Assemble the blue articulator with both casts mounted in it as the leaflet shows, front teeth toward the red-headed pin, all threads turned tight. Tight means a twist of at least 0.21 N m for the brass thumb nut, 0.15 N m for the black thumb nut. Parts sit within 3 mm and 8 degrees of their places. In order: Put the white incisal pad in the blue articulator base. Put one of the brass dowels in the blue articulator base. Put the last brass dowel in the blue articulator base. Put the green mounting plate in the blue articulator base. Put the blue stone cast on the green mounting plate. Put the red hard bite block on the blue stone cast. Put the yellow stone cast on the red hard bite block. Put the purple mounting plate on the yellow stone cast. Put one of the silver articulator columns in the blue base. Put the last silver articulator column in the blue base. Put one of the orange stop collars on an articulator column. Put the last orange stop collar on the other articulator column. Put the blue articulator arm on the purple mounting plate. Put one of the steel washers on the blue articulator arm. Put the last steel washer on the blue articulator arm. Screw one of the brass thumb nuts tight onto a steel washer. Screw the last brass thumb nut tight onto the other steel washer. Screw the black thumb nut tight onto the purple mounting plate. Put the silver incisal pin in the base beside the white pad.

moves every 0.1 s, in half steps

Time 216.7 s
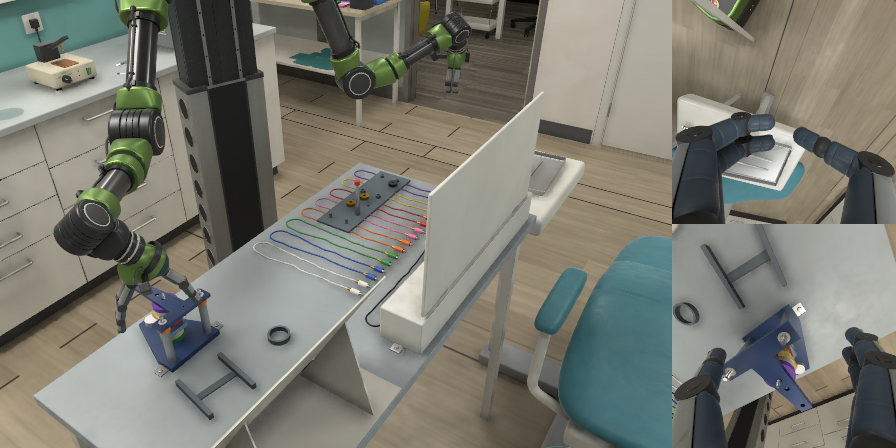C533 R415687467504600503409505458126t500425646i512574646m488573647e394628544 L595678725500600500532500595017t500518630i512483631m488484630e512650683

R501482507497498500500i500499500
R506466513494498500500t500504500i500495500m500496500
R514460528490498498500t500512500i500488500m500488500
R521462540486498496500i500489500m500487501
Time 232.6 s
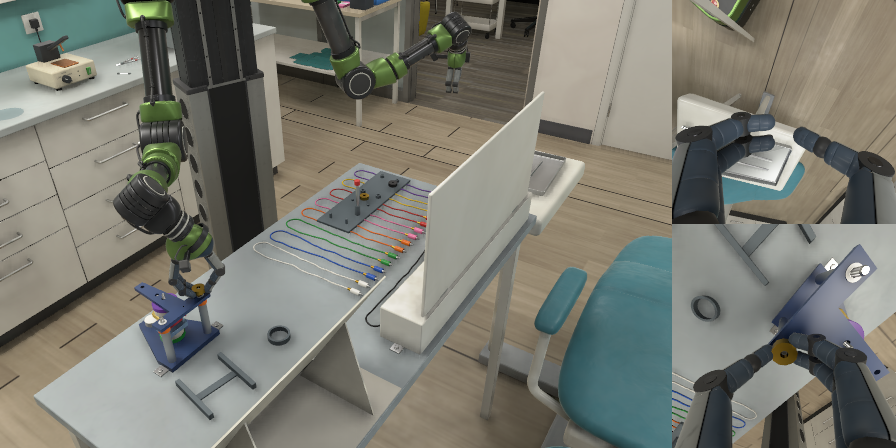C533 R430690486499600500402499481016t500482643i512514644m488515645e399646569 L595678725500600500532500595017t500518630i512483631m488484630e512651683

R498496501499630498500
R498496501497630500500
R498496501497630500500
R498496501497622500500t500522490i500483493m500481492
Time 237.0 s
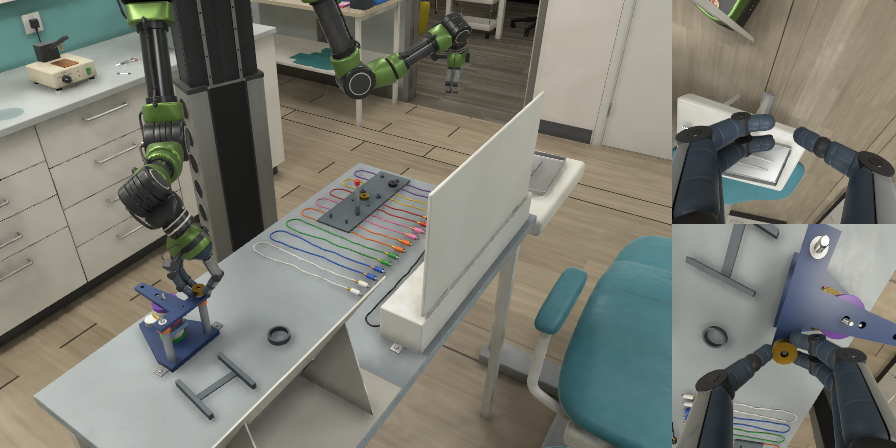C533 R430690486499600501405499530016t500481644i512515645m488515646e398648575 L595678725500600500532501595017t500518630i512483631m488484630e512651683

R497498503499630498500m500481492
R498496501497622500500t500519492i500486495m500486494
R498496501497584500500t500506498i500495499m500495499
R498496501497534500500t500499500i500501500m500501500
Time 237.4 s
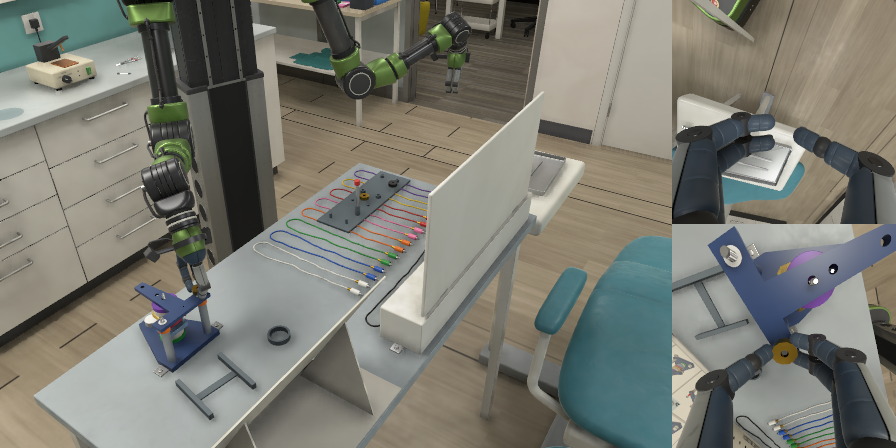C533 R430690486500600501449499586017t500481644i512515646m488515646e399651583 L595678725500600500532500595017t500518630i512483631m488484630e512651683

R498498501498466501500t500498500i500502500m500502500
R498498501500414500500t500497500i500503500m500503500
R498498501500384500500m500503500
R497500500500374497500
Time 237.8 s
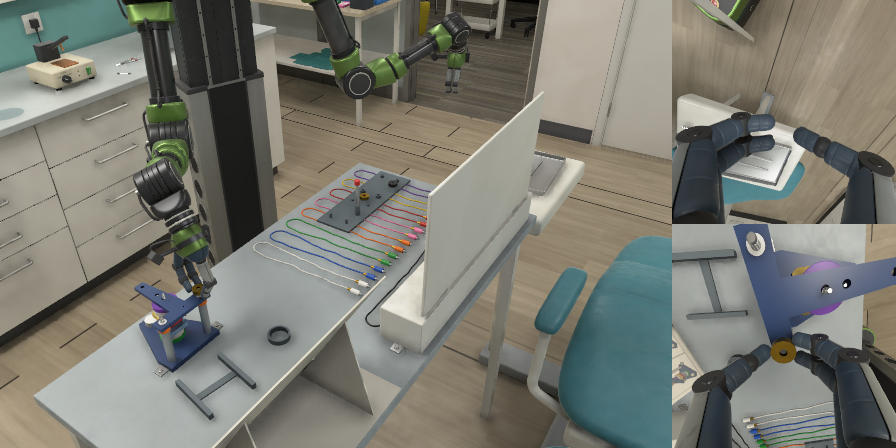C533 R430689487499600501420499560024t500477645i512518646m488518646e398650580 L595678725500600499532501595017t500518630i512483631m488484630e512650683

R499500498500372497500
R499498498500370497500t500502501i500498501m500497501
R497498500502372499500t500503501
R498496501502386499500m500497500
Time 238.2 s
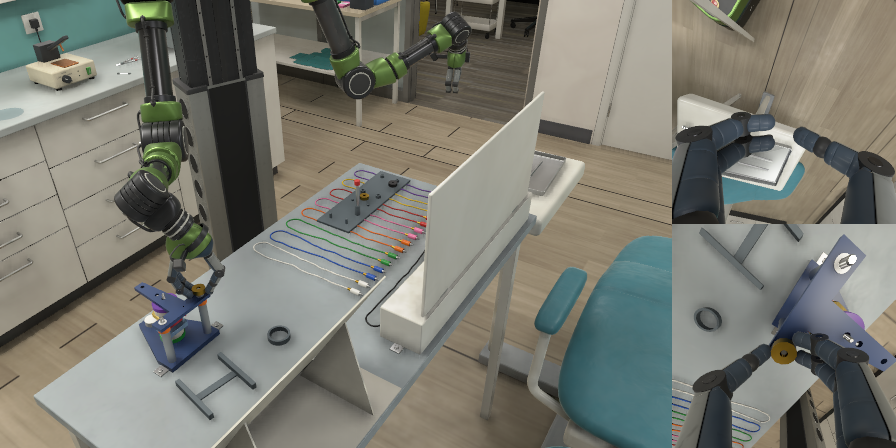C533 R430690486499600499401499484023t500478645i512517647m488518647e399645568 L595678725500600499532501595017t500518630i512483631m488484630e512650683

R498498501502462499500t500501500i500499500
R498498501502546499500t500512495i500490496m500491496
R497498503500606500500t500522490i500482492m500482493
R497498503500624500500t500525488i500481491m500480491
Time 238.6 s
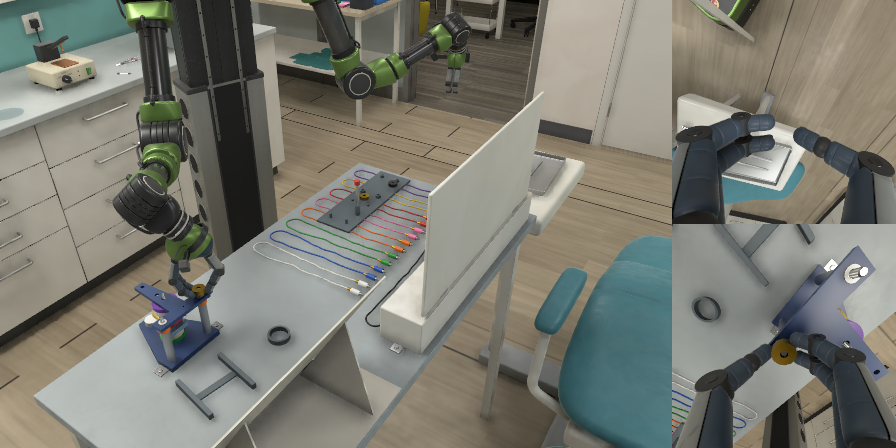C533 R430690486499600500400499490018t500480645i512515646m488516646e399646569 L595678725500600500532500595017t500518630i512483631m488484630e512651683

R497498503500630500500t500523489i500483492
R498496504499630498500i500484493m500481492
R498496504497630500500t500523490i500483493m500480492
R501496504497622500500t500518493i500487495m500484494
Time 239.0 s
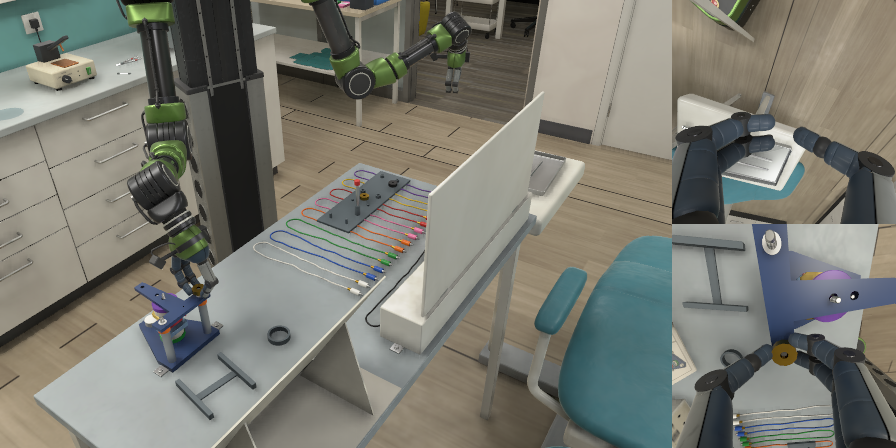C533 R430690486499600501424499565017t500481644i512514645m488516646e398650580 L595678725500600500532500595017t500518630i512483631m488484630e512651683

R501496504497584500500t500506498i500496498m500494498
R501496504497534500500t500499500i500501500m500501500
R500496503497466500500t500498500i500502500m500502500
R501496502500414500500t500497500i500503500m500503500
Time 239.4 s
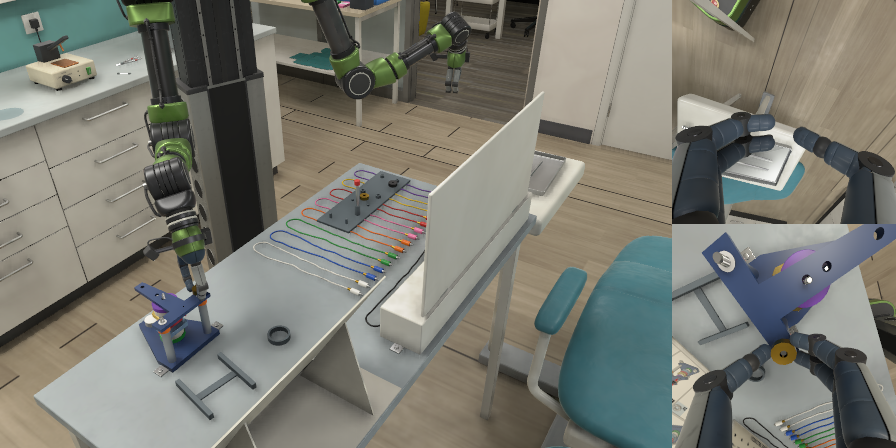C533 R430690486500600501446499584021t500478645i512515646m488517646e399651583 L595678725500600499532501595017t500518630i512483631m488484630e512651683

R500498500500384500500m500503500
R499498498499374498500
R499498498500372497500t500501500
R499498498500372497500t500502501i500499501m500497500
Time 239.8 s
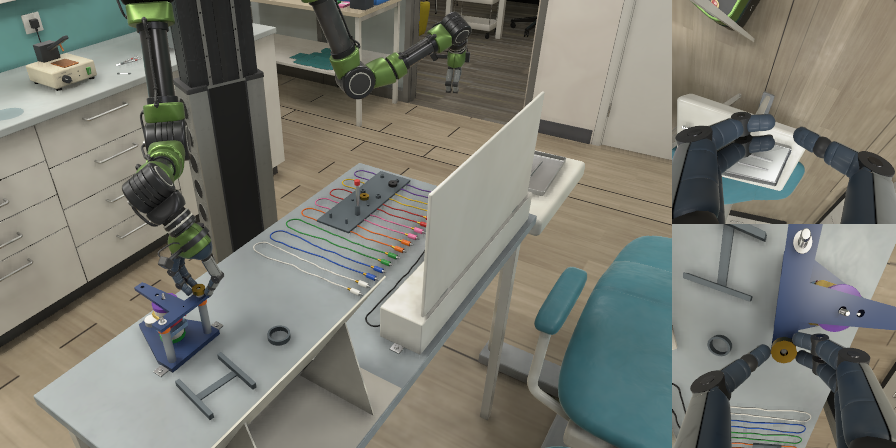C533 R430689487499600500403499524025t500477645i512518646m488520646e398648575 L595678726500600499532501595017t500518630i512483631m488484630e512650683

R497498500502372499500t500503501
R497498500502386499500t500503500i500501500
R498498501502460499500t500505500
R498498501502546499500t500511496i500491497m500492497
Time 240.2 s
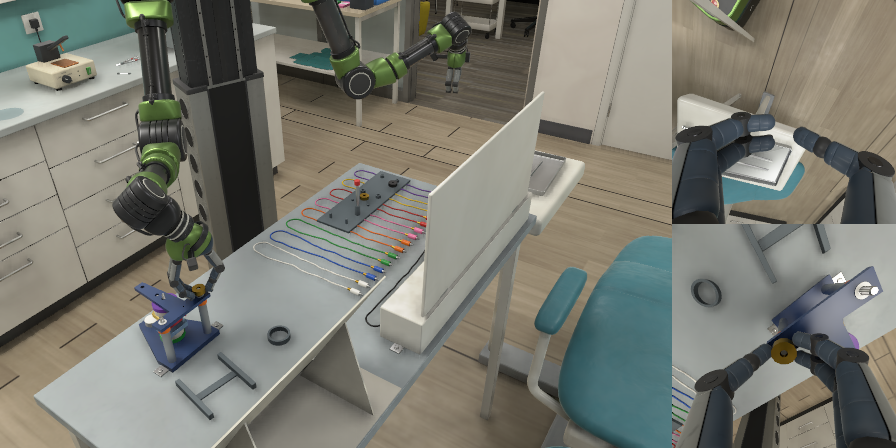C533 R430690486500600499408499461022t500479645i512518646m488518647e399643565 L595678725500600500532500595017t500518630i512483631m488484630e512650683

R497498503502606499500t500520492i500483494m500484494
R497498503500626500500t500524488i500479492m500479491
R497498503500630500500t500524488m500479491
R497498503500630500500
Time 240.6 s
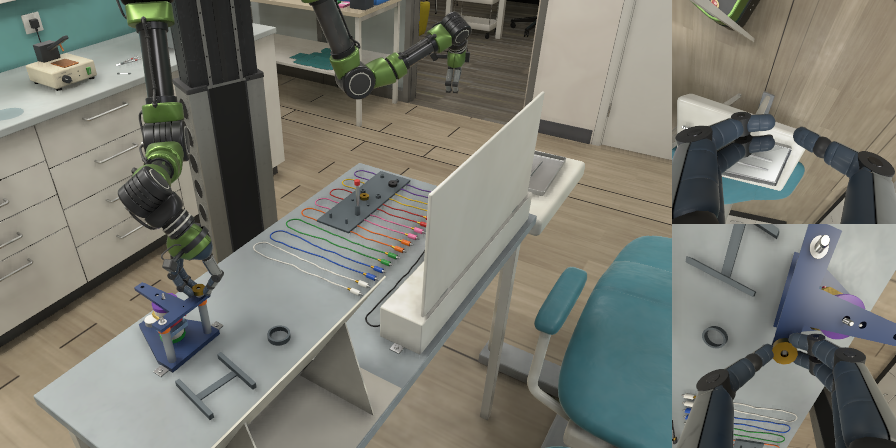C533 R430690486499600501405499530016t500482644i512514645m488516646e398648575 L595678726500600499532500595017t500518630i512483631m488484630e512651683

R497496503497630500500t500522490i500484494m500481493
R498496501497622500500t500516493i500488496m500486495
R498496501497584500500t500506498i500496499m500495499
R498496501497532500500t500499500i500501500m500501500
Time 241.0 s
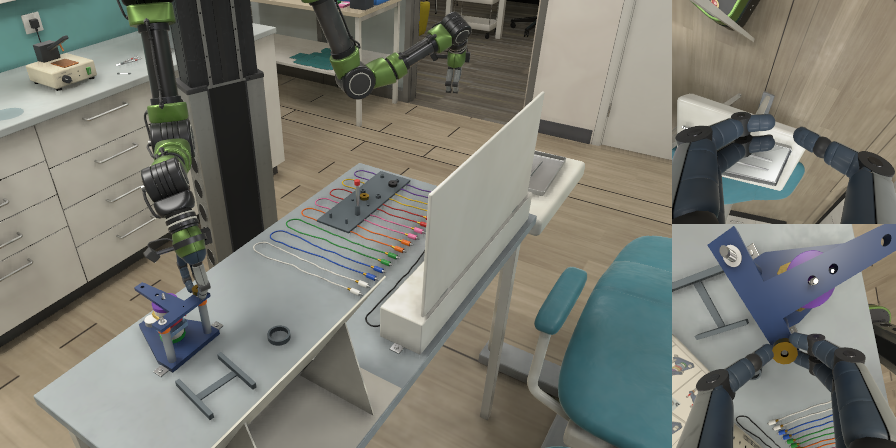C533 R430690486500600501449499586017t500481644i512514646m488516646e399651583 L595678725500600500532500595017t500518630i512483631m488484630e512651683

R498498501497466500500t500498500i500502500m500502500
R498498501500414500500t500497500i500503500m500503500
R498498501500384500500i500503499m500503499
R497498500500374500500
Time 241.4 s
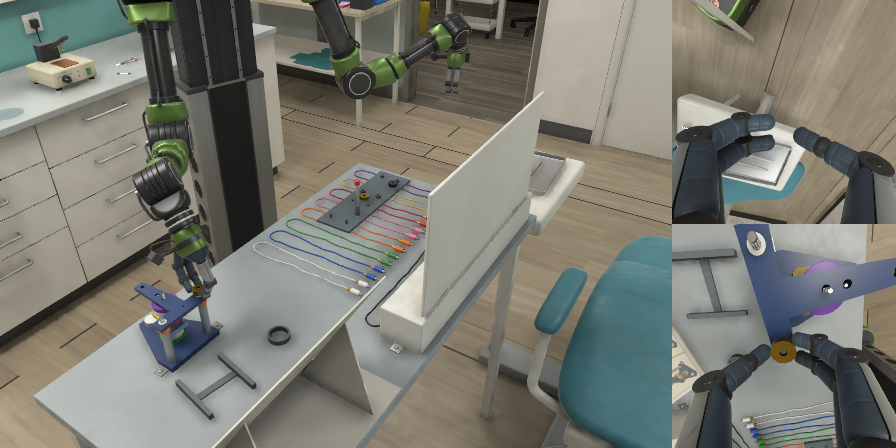C533 R430689487499600501420499560024t500477645i512517646m488519646e398650580 L595678725500600499532501595017t500518630i512483631m488484630e512650683

R499498498499372498500
R499498498500372497500t500503501i500498501m500497501
R497498500502372499500m500497501
R497498500502386499500t500504501
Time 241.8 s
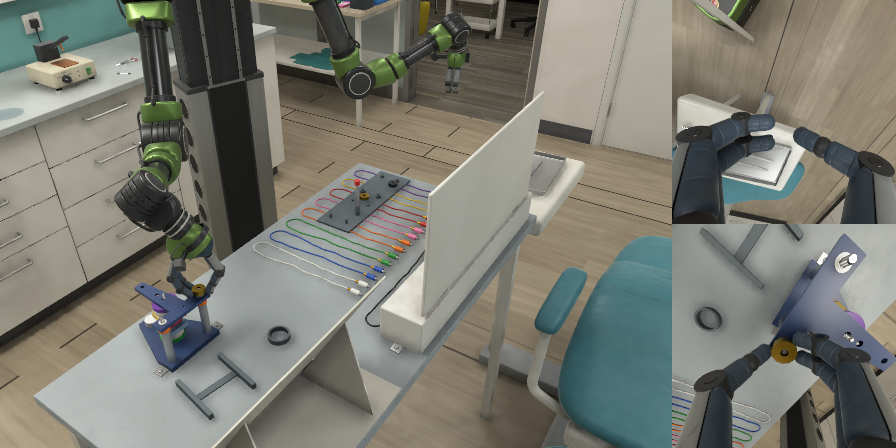C533 R430690486499600499401499484023t500478646i512518646m488518647e399645568 L595678725500600499532501595017t500518630i512483631m488484630e512650683

R497498500502462499500t500506498i500497499m500497499
R498498501502546499500t500518492i500488495m500488495
R497498503500606500500t500526486i500481491m500480491
R497498503500626500500t500522489i500485494m500483493
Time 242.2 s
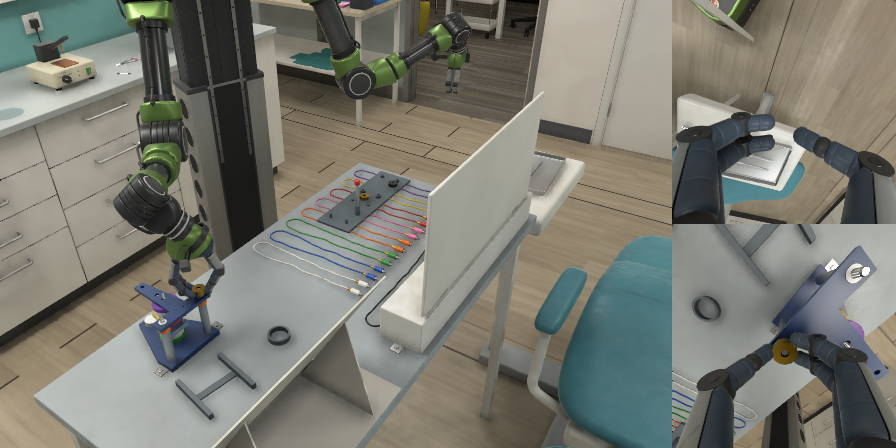C533 R430690486499600500401499490017t500482644i512515645m488516646e399646569 L595678725500600500532500595017t500518630i512483631m488484630e512651683

R496496501500630500500t500522490i500484494m500481493
R497496503499630498500t500523489i500482493m500480492
R497496503497630500500t500525488
R497496503497624500500t500519492i500486495m500485494
